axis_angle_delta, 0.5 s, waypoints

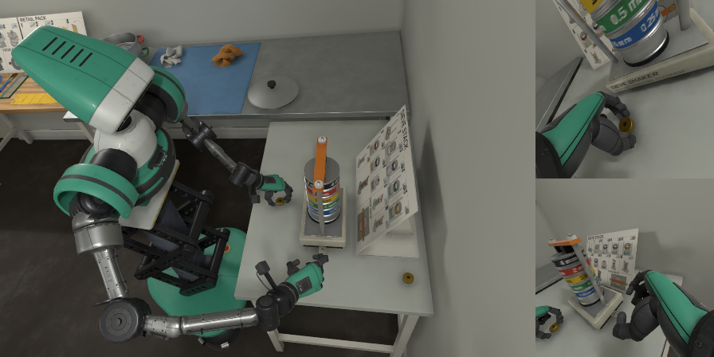R 565 -187 170, -17 78 -60, 94 31 15, 22, tips 17 21 106, 17 72 108, 6 44 74, -10 40 66, -22 39 59. L 419 110 15, 1 0 -100, -88 -48 -1, 36, tips 15 -22 124, 23 -74 125, 6 -73 125, -10 -40 66, -22 -39 59. Base. Camera 691 -656 1113, -23 60 -76, 97 18 -16

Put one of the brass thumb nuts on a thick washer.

right position: 0.0 0.0 0.0; gripper: 2.2; thumb: 0.0 0.0 0.1; index: 0.0 0.0 0.0; middle: 0.0 0.0 0.0; little: 0.0 0.0 0.0
left position: 0.0 0.0 -0.1; rotation: 0.44 0.87 -0.24 0.1; gripper: 1.2; thumb: 0.0 -0.7 0.1; index: 0.0 0.9 0.0; middle: 0.0 0.9 0.0; ring: 0.0 0.0 0.0; little: 0.0 0.0 0.0
base: 0.0 0.0 0.0
